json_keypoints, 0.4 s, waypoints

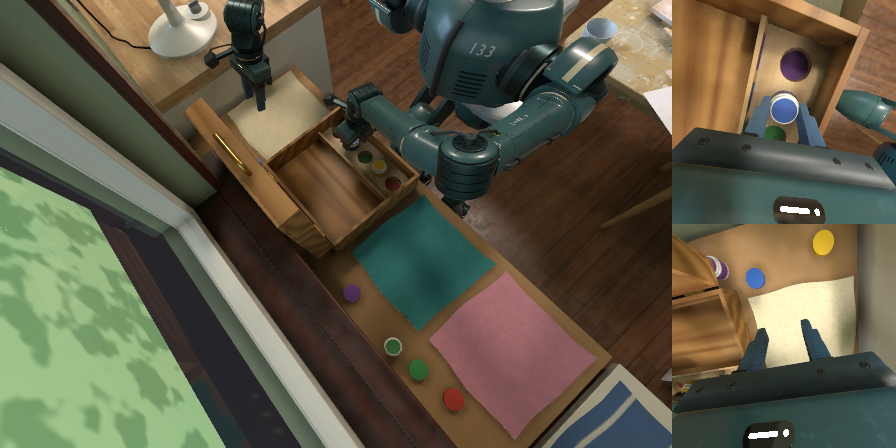R 470 -320 156, 25 0 -97, 2 -100 1, 46. L 322 -111 46, 2 -26 -97, -100 -8 0, 36. Base. Camera 635 324 829, -14 -33 -93, -77 63 -10
{"right": {"points": [439.5, -319.4, 272.0, 468.9, -286.5, 155.6, 470.1, -352.8, 156.0]}, "left": {"points": [320.0, -80.4, 162.1, 294.4, -113.3, 46.1, 350.2, -108.8, 46.1]}, "base": [0.0, 0.0, 0.000]}

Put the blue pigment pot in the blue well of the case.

{"left": {"points": [320.0, -80.4, 161.9, 286.9, -113.9, 46.0, 357.9, -108.2, 45.9]}, "base": [-0.1, -0.1, 0.000]}
